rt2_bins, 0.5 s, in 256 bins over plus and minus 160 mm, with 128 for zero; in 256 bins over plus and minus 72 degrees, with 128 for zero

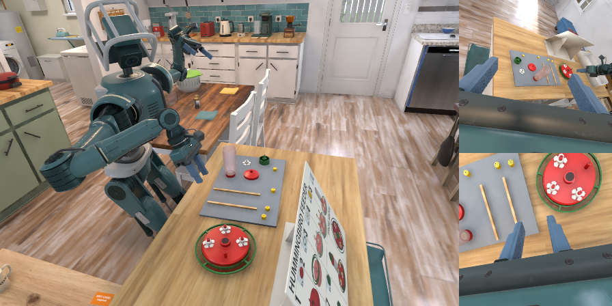R 372 -382 200, 42 -10 -90, -22 -98 1, 36. L 293 244 439, 71 -59 -38, -49 -80 34, 110. Base. Camera 542 -1076 718, -9 84 -53, 100 8 -4

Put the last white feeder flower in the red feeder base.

0 138 221 137 128 127 131 172 128 128 128 128 128 128 0 128 128 128
